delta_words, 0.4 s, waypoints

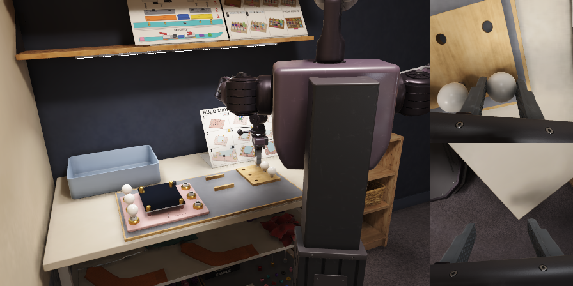R 567 538 1265, 0 100 0, 28 0 96, 69. L 181 622 1470, 0 100 0, -3 0 100, 38. Base. Camera 1459, -1 34 94, 100 4 0

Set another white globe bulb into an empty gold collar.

R right 0 tipaway 0 L left 1 up 5 tipaway 0 close 3 B500500500
